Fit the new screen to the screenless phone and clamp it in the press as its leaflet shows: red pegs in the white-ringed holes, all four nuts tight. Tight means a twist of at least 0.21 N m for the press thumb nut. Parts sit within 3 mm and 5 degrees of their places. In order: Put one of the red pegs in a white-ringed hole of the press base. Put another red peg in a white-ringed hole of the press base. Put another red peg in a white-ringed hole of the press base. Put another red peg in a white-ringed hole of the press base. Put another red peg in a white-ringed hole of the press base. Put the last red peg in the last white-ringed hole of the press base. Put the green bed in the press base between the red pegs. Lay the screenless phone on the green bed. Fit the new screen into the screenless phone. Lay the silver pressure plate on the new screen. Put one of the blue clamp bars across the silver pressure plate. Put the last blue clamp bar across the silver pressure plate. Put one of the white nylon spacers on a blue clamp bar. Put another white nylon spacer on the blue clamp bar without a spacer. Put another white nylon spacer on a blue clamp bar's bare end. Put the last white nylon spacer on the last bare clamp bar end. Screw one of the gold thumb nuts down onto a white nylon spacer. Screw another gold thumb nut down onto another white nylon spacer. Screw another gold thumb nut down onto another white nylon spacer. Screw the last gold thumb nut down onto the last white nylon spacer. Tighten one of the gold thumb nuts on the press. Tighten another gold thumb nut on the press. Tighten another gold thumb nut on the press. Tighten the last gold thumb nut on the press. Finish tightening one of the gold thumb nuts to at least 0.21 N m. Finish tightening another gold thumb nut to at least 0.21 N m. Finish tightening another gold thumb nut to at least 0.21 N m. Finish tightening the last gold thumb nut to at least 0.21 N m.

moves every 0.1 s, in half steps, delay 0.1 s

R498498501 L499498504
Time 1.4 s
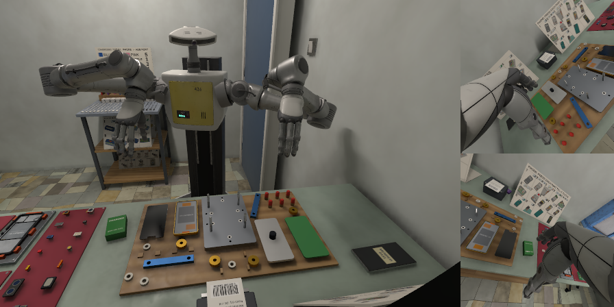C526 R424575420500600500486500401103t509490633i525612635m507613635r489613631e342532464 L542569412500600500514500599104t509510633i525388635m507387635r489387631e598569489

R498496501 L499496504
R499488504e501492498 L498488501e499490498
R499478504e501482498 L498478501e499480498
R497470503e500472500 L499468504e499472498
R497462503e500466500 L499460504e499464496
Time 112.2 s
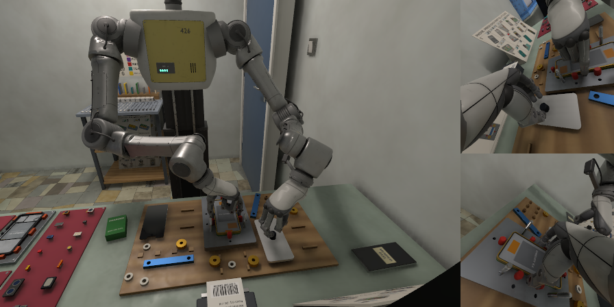C526 R497623392500600500600500509046t512508634i516593635m507549568r489546560e394570426 L533617372498600498578503563029t515472634i525427635m507427635r489456572e558569473

Rt500499500i500501500
hold
Rt500497500i500503500
Rt499496500i500504500
Rm500500501
Rm500499506r500498505
R497496501m500498508r500499506
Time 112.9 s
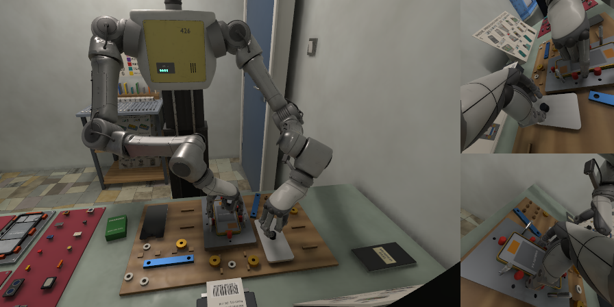C526 R497623392500600500600500509055t511503634i516599635m507549568r489546560e394570426 L533617372498600498578503563029t515472634i525427635m507427635r489456572e558569473

R497478501m500498508r500499507
R492460502i500499500m500500507r500499507
R460462500t500501500
R423476498
R401492496501500498500m500500501
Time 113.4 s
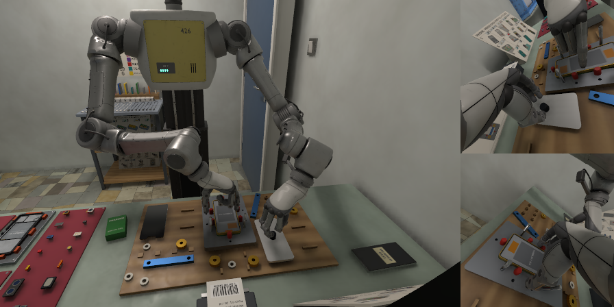C526 R492617392500600499600500509053t511503634i516598635m507547580r489544571e390570425 L533617372498600498578503563029t515472634i525427635m507427635r489456572e558569473

R393500496
R393504496
R392504495
R391506497
R391506497
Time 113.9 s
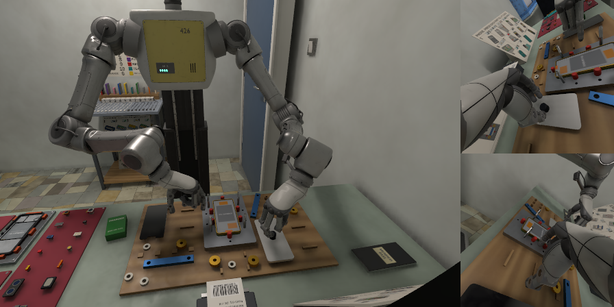C526 R465617391501600499600499509053t511503634i516598635m506547580r489544571e366569429 L533617372498600498578503563029t515472634i525427635m507427635r489456572e558569473

R393506496e420484525
R401506496
R430512498503498499500
R461518499
R483516501
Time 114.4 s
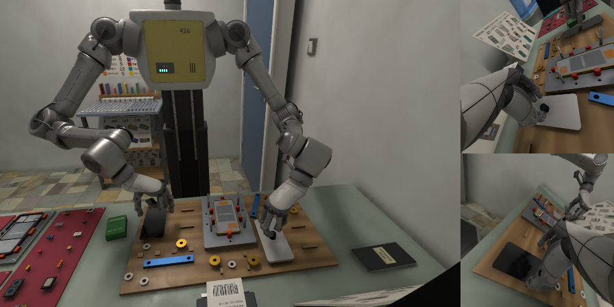C526 R441619390502600500599498510053t511503634i516598635m506547580r489544571e346565435 L533617372498600498578503563029t515472634i525427635m507427635r489456572e558569473

R494508501
hold
hold
R499498502
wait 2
R499506502
R499516502
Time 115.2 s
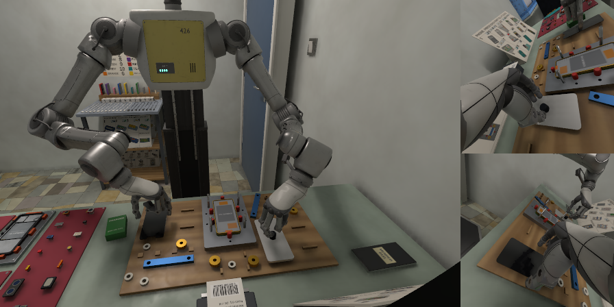C526 R440621390502600501599498510053t511503634i516598635m506547580r489544571e345565436 L533617372498600498578503563029t515472634i525427635m507427635r489456572e558569473

R498522503
R498520503
R499516502
R499510502
hold
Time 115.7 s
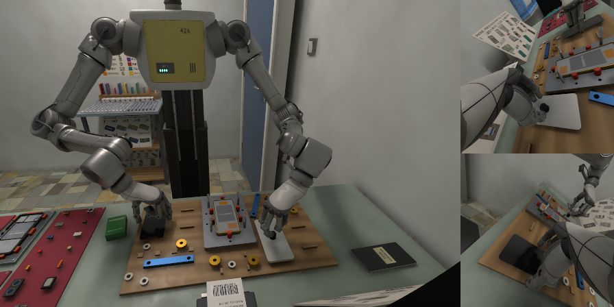C526 R440626390502600501599498510053t511503634i516598635m506547580r489544571e346566437 L533617372498600498578503563029t515472634i525427635m507427635r489456572e558569473

hold
Rt500501500i500498500
Rt501504500i500494500
hold
Rt501504500i500494500
Rt501504500i500495500
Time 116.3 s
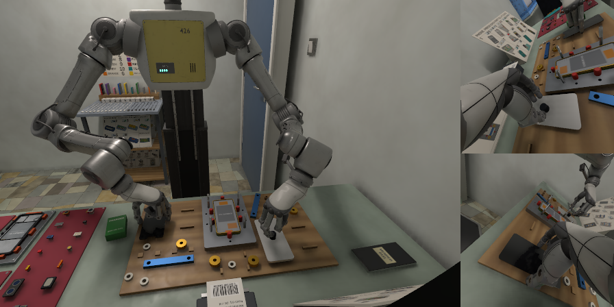C526 R440627390502600501599498510047t511507634i516593635m506547580r489544571e346567437 L533617372498600498578503563029t515472634i525427635m507427635r489456572e558569473

Rt501504500i500495500
Rt500502500i500497500
Rt500507500i500493500m500500497r500500498
Rt500507500r500500497
R499496502t500508500i500492500m500500496r500500497
R499492502t500508500i501493500m500500497r500500497
R502476501t500508500m500500497r500500497
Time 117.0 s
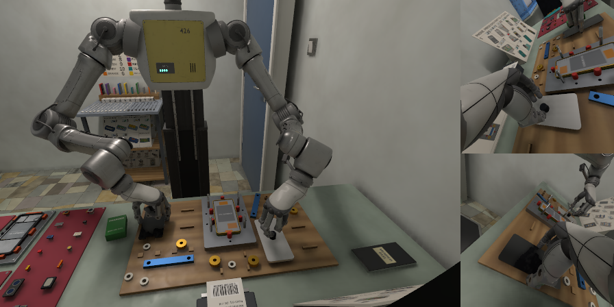C526 R440627390502600501599498510044t512508634i516590635m507547576r489544568e346567437 L533617372498600498578503563029t515472634i525427635m507427635r489456572e558569473

R508460503t500508500m500500497r500500497
R536454504t500508500m500500497r500500497
R569456504
R589460505t500508500m500500497r500501498
R596464506
